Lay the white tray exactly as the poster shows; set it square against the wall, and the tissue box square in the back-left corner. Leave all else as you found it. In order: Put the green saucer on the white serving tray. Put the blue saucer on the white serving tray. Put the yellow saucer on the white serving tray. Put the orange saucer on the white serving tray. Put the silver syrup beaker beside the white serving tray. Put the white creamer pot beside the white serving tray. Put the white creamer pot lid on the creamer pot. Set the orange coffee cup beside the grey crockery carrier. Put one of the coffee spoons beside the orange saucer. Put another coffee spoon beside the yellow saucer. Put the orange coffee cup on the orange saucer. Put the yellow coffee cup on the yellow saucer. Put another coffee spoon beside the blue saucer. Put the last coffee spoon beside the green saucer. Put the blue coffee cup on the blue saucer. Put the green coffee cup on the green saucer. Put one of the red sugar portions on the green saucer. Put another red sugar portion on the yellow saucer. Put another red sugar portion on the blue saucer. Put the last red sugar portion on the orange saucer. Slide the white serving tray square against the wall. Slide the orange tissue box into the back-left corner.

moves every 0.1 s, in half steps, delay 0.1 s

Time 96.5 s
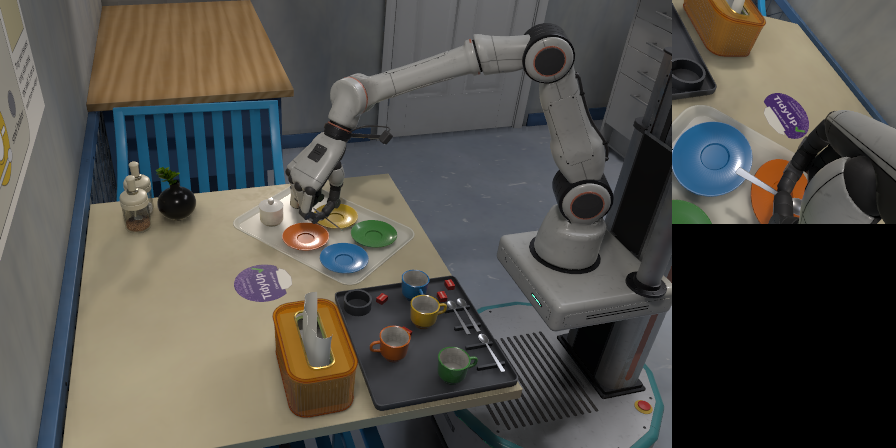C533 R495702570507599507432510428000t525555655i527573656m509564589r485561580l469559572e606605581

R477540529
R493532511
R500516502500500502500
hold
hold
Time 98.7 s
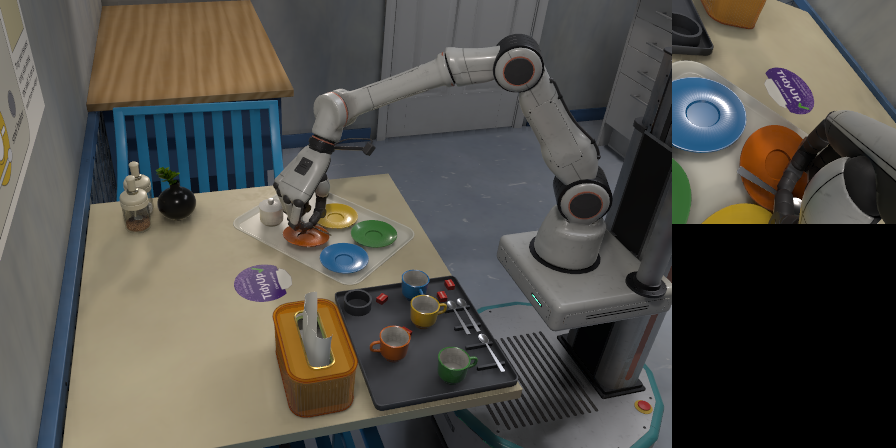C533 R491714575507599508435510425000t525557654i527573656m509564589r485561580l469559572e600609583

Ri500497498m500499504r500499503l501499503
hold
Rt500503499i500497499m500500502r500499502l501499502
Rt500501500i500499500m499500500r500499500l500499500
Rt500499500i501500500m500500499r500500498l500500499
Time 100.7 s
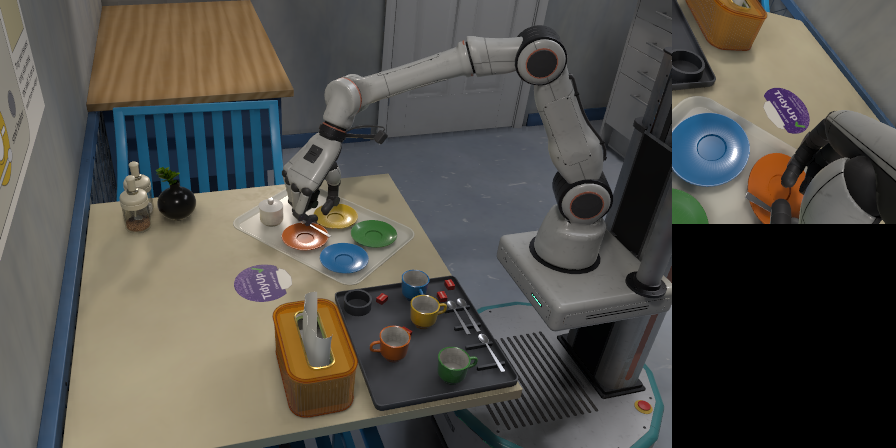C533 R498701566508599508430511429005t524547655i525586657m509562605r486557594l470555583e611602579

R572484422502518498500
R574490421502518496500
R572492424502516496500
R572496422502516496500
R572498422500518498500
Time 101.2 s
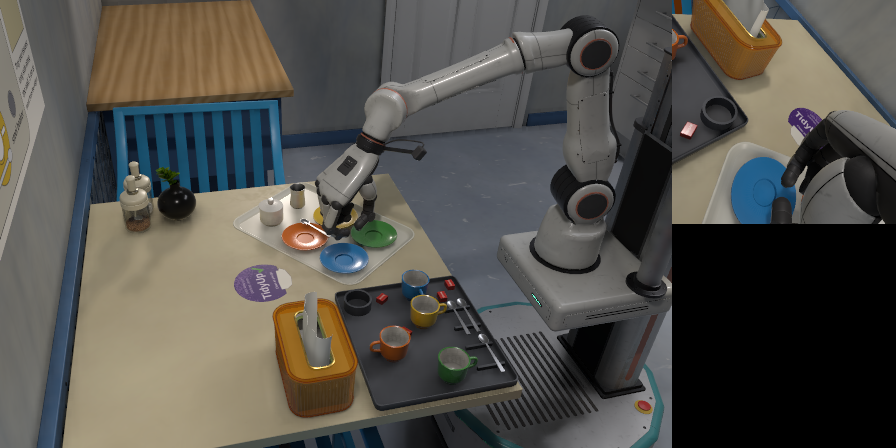C533 R520697544512599509419515444004t524548655i525586657m509562605r486557594l469555584e635594573

R572498422500518498500
R574498421500518496500
R572498424500518496500
R572498424500518496500
R572498424500518496500
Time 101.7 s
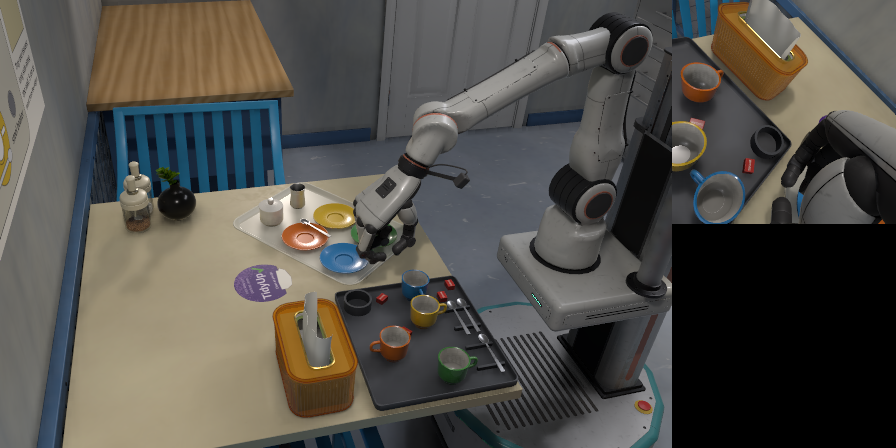C533 R539697522515599508410517459004t524548655i525586657m509562605r486557594l469555584e648593574

R572500424499518494500
R572500422499520494500
R570500424500518496500
R572502424500518496500
R572504424497518494500
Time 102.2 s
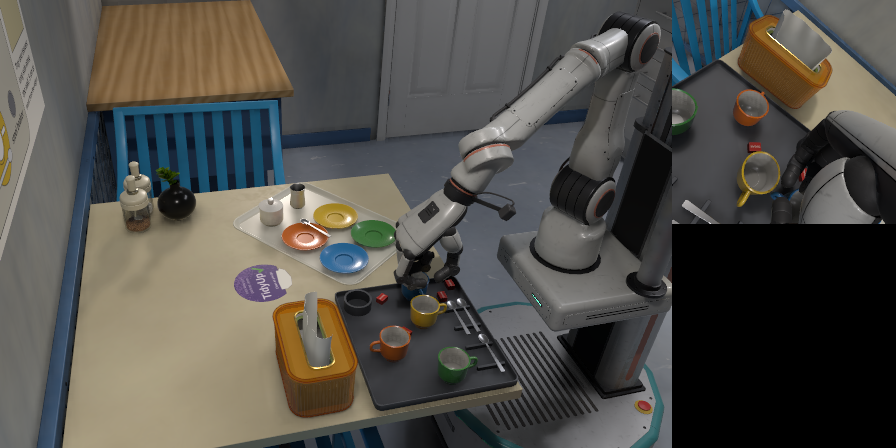C533 R559697501518598506405519475004t524548655i525586657m509562605r486557594l469555584e650593576

R570508424497518494500
R570514424499518494500
R567524428499516494500
R559534437499514494500
R544538457498510496500
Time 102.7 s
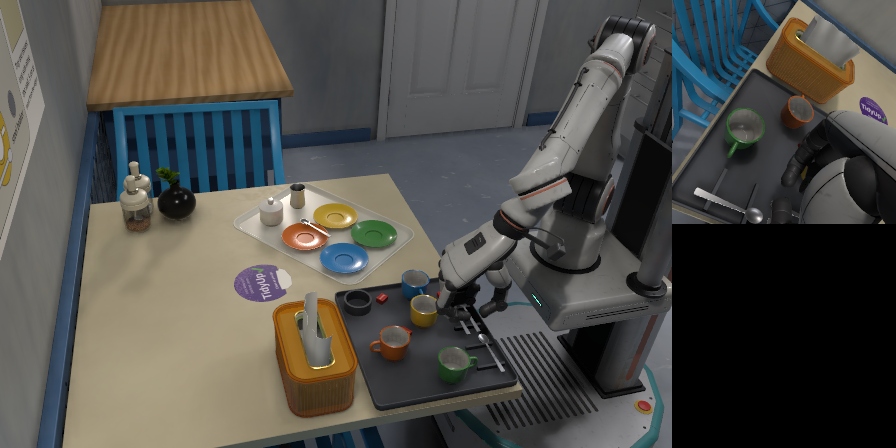C533 R577702480522598503403522491004t524548655i525586657m509562605r486557594l469555584e645593568

R523538475498506496500
R509526491
hold
hold
hold
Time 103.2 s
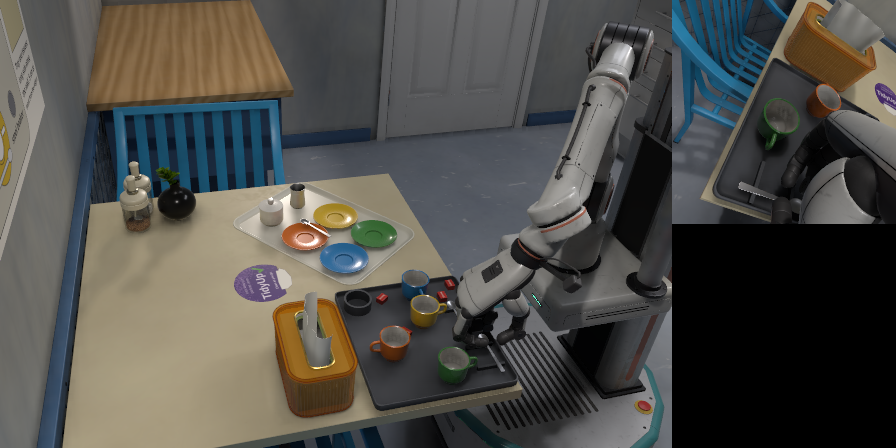C533 R582708475524597502403524495004t524548655i525586657m509562605r486557594l469555584e644594564

hold
hold
R498500502
hold
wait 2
R500514504500502502500
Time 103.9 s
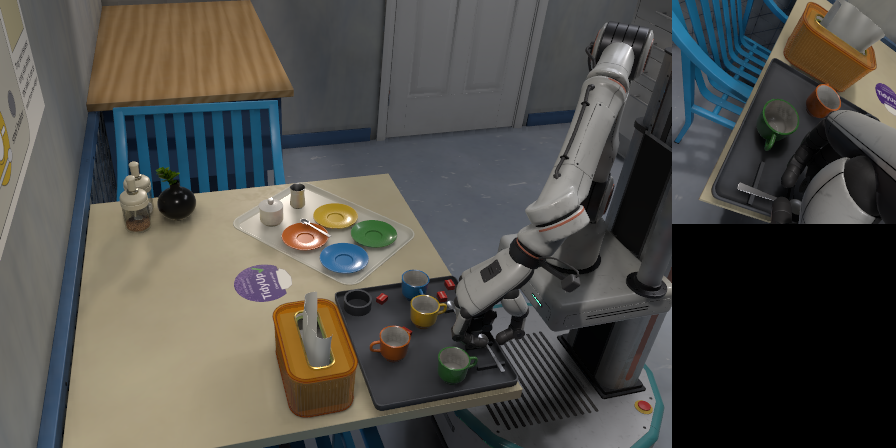C533 R582709475524597501403524495004t524548655i525586657m509562605r486557594l469555584e644594564

R500530504498502504500
R500532502
R500520502
R496508502
R492502503500500502500
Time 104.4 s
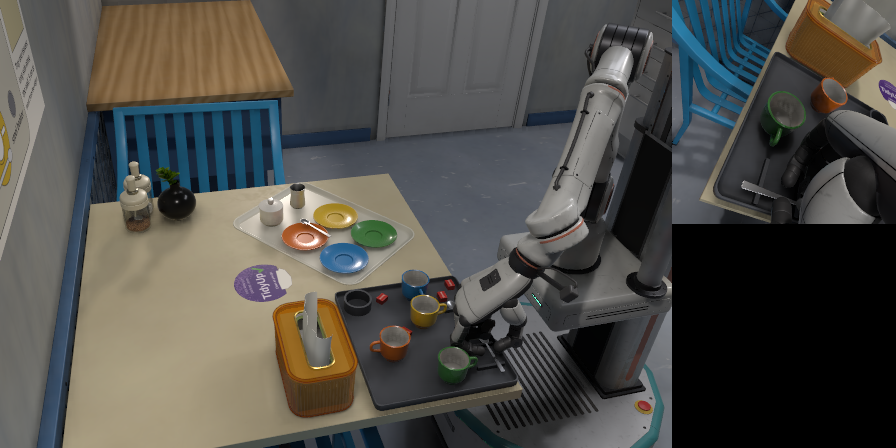C533 R582714475522598501403522495004t524548654i525586657m509562605r486557594l469555584e642594562

R488502501501500508500
R486500502500500514500
R486498502498500520500
R488498501499502524500
R494498499498500518500
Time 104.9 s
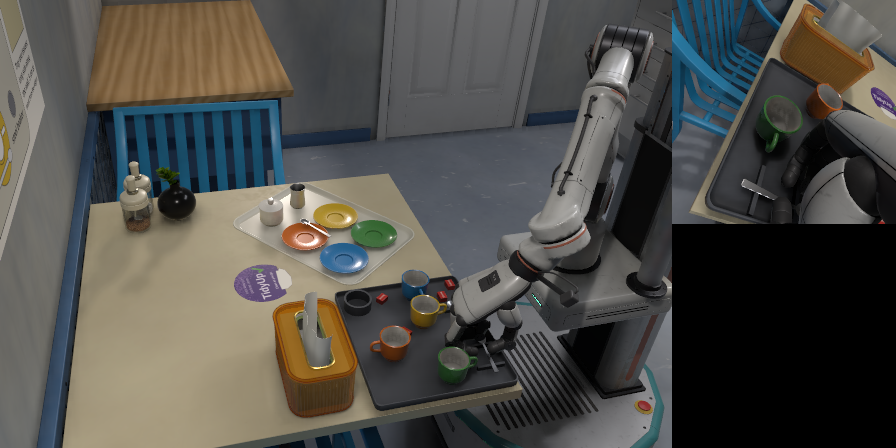C533 R578715476511599501401511496004t524548654i525586657m509562605r486557594l469555584e643594562

hold
hold
hold
Rt500501500i500497500
Rt500504500i500495500
Ri501495500
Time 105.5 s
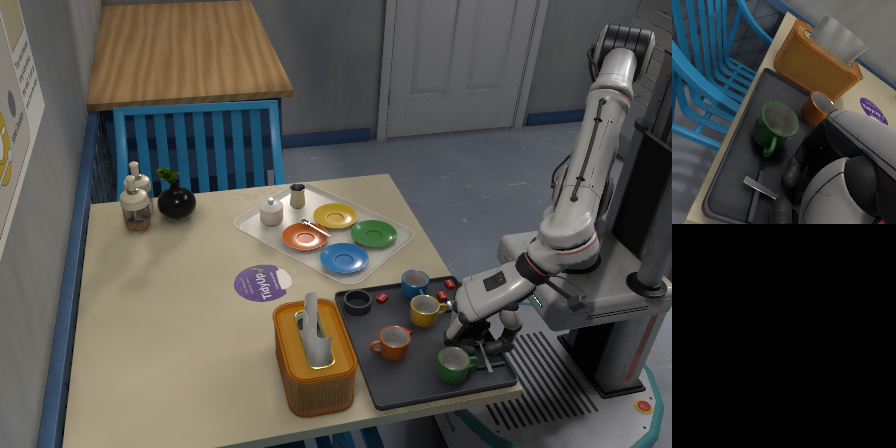C533 R577715475505600500400505495003t524549655i525584657m509562605r486557594l469555584e643594562

Rt500504500i501495500
Rt500503500i501495500
Rt500503500i500495500
Rt500504500i500495500
Rt500504500
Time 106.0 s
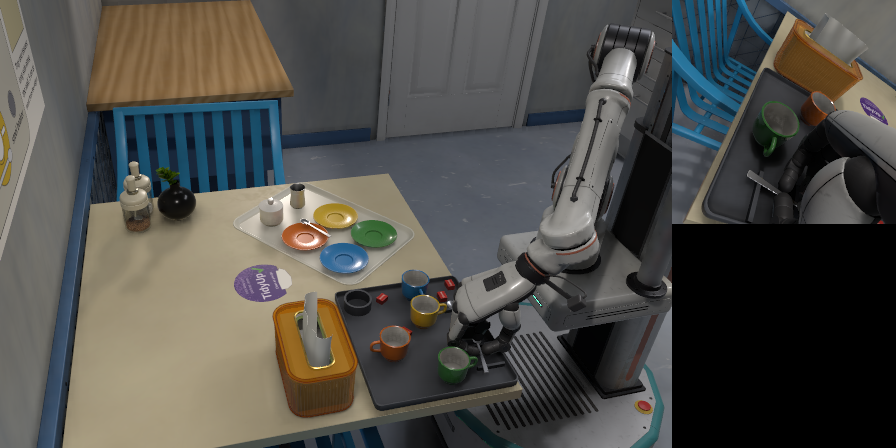C533 R577715475505600500400505495000t524554655i526577657m509562605r486557594l469555584e643594562

Rt500501499i500498498m500500499
Rt501502498i501496497m500500496r500501497l501501498
Rm500499495r500500496l501501496
Rt501503499m500500495r500500496
R500496504m500500496r500500496l500500497
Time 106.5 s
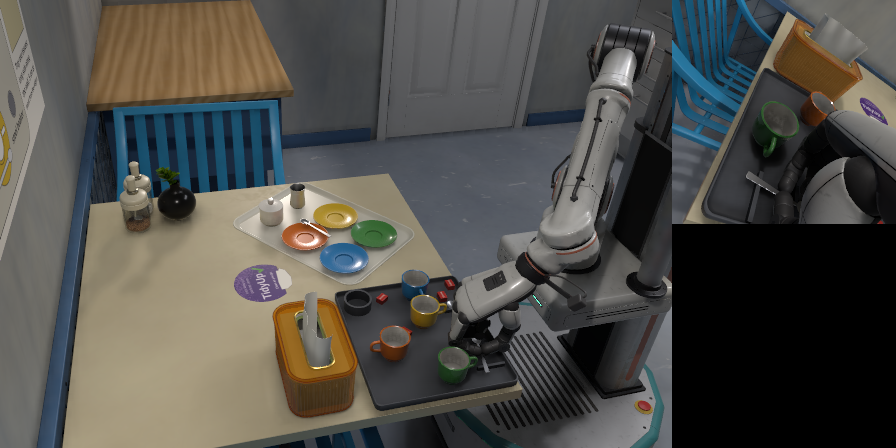C533 R577715475505600500400505495000t525555654i527575656m509561601r486557590l470556581e643594562

R499480506m500500496r500501496l500501497
R495458511m500501497
R485442528500496500500
R473440551500490500500r499501498l500500499
R460450575500486498500
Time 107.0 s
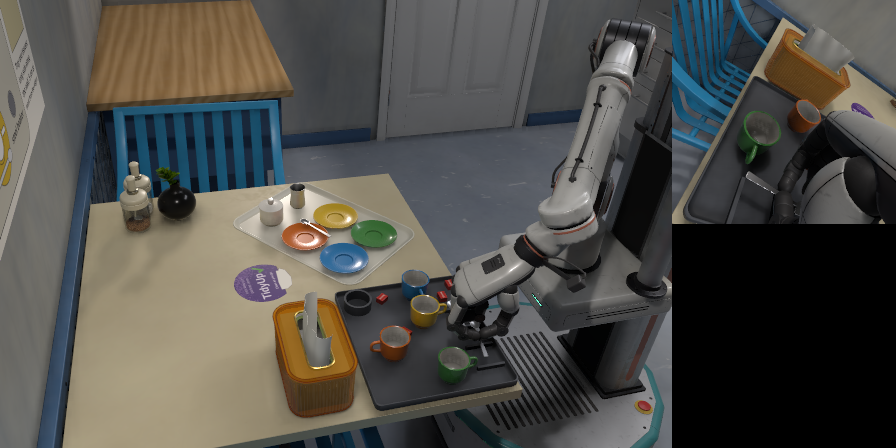C533 R574704481505600500400505492000t525555654i527575656m509563596r486558586l469557577e647593571

R452462590502484498500
R446474596502482500500
R446484596502482500500
R447492600502482500500
R446494598502482500500
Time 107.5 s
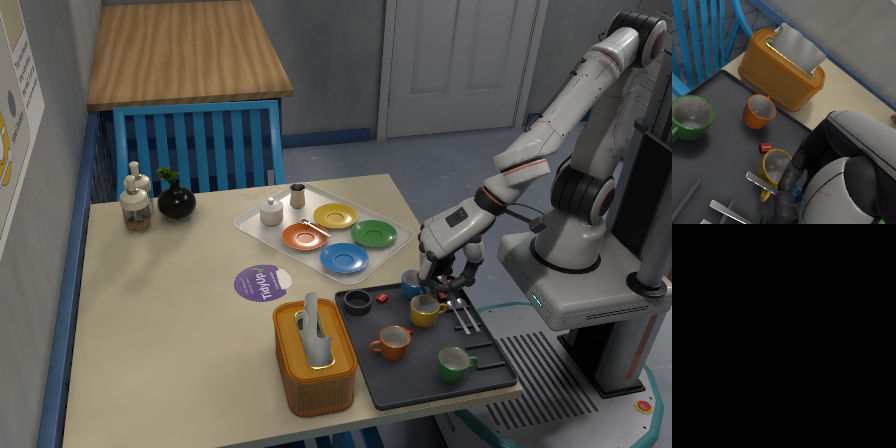C533 R560698506507600501403507475000t525555654i527575656m509563596r485558585l469557577e658594583

R448498596502482502500
R450498592502484502500
R454500590502484500500
R452500590502482500500
R450500592502482502500
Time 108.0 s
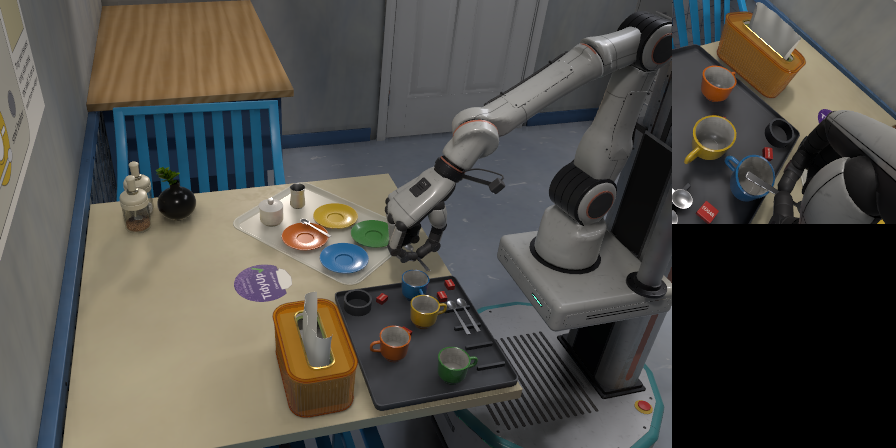C533 R547698531508600502409508460000t525555654i527575656m509563596r485558585l469557577e661594579

R450498592504482502500
R450500594504482500500
R448500596504482500500
R446500598502482500500
R446500598502482500500
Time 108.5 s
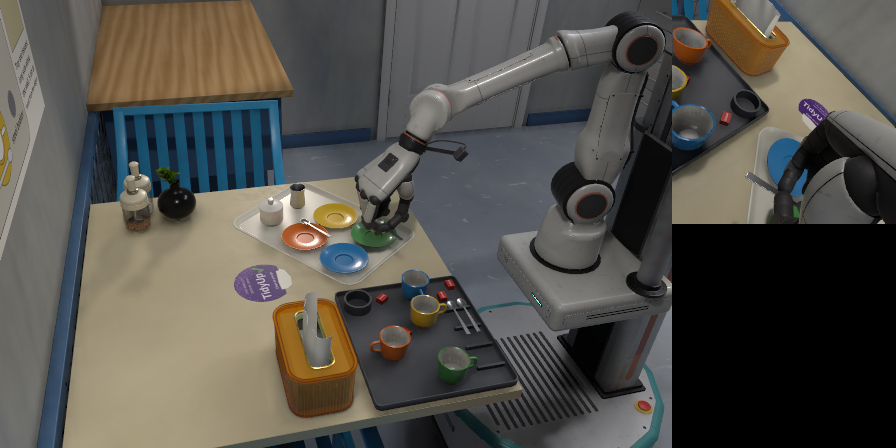C533 R534698554508600504416509447000t525555654i527575656m509563596r485558585l469557577e653593575

R446502598504482500500
R446504598504480500500
R448510596504480500500
R448516596502482500500
R452524592502484500500
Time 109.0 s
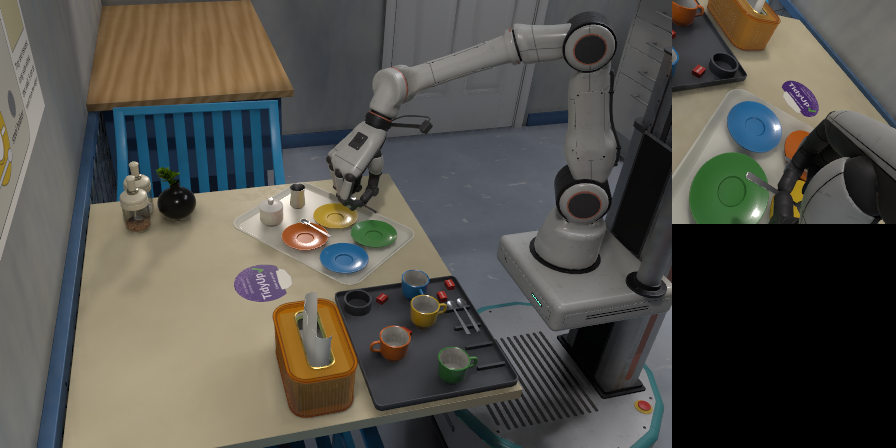C533 R518700583507600506428510431000t525555654i527575656m509563596r485558585l469557577e627596581

R458534579502486500500
R468540558502490500500t500504498i500497499m500500499l501500500
R483540530502494500500
R495530511
hold
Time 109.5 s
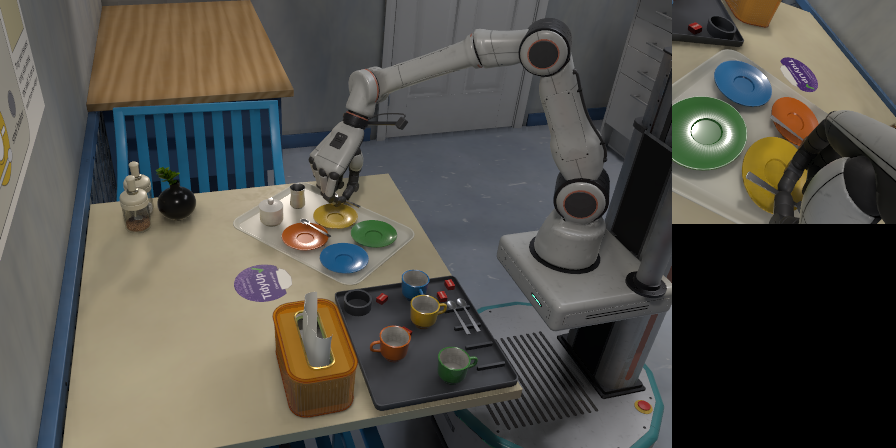C533 R511710596508599507434511425000t524556654i526575657m509563595r485558585l469557577e614602588

R502500500502500502500
hold
hold
hold
R502498498
R504498498
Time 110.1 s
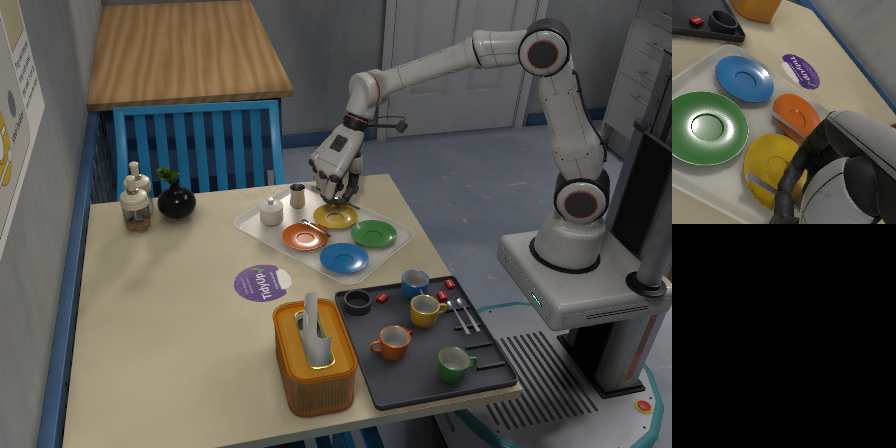C533 R511710597507599508434511425000t524556654i526575657m509563595r485558585l469557577e614601588

R504498498
hold
hold
hold
R500508498
R499518494
